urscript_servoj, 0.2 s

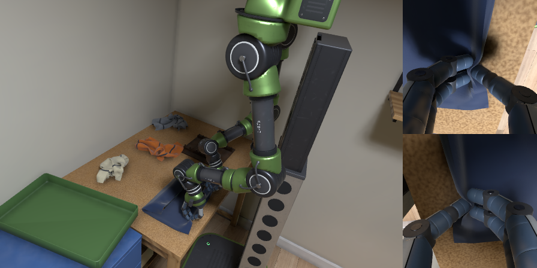R joints -53 -16 89 31 -92 56, 175 -17 23, 7 -1 -100, 99 -13 7, 0, tips 0 -8 145, 12 6 147, -12 6 147. L joints -13 -26 96 3 -106 5, 196 189 22, 7 -1 -100, -99 14 -7, 0, tips 0 10 145, 12 -5 146, -12 -5 147. Torso joints 815. Base. Camera -36 956 939, 25 -81 -52, -92 -37 13
servoj([-0.9205, -0.2861, 1.5580, 0.5378, -1.6107, 0.9806]) # right
rq_move(255) # right
set_thumb([0.000, -0.008, 0.145]) # right
set_index([0.012, 0.006, 0.147]) # right
set_middle([-0.012, 0.006, 0.147]) # right
servoj([-0.2331, -0.4600, 1.6746, 0.0547, -1.8424, 0.0928]) # left
rq_move(255) # left
set_thumb([0.000, 0.010, 0.145]) # left
set_index([0.012, -0.005, 0.146]) # left
set_middle([-0.012, -0.005, 0.147]) # left
set_torso([0.815])
set_base([0.000, 0.000, 0.0000])

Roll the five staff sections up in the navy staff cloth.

servoj([-0.9363, -0.3146, 1.6573, 0.5063, -1.6427, 1.0289]) # right
set_thumb([0.000, 0.013, 0.134]) # right
set_index([0.012, -0.012, 0.138]) # right
set_middle([-0.012, -0.013, 0.138]) # right
servoj([-0.2296, -0.4915, 1.7746, 0.0518, -1.8670, 0.0911]) # left
set_thumb([0.000, -0.012, 0.134]) # left
set_index([0.012, 0.011, 0.138]) # left
set_middle([-0.012, 0.012, 0.138]) # left
